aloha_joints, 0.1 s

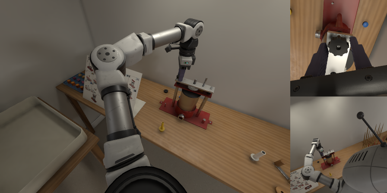R joints -25 112 89 82 67 94 -140, 771 -177 252, -1 1 -100, 99 -15 -2, 39. Torso joints 600. Base. Camera 251 1 615, 71 1 -70, 1 -100 0
[-0.434, 1.961, 1.557, 1.430, 1.176, 1.649, -2.436, 0.35, 0.600, 0.000, 0.000, 0.000]

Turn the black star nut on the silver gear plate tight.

[-0.434, 1.989, 1.588, 1.435, 1.152, 1.623, -2.822, 0.00, 0.601, 0.000, 0.000, 0.000]
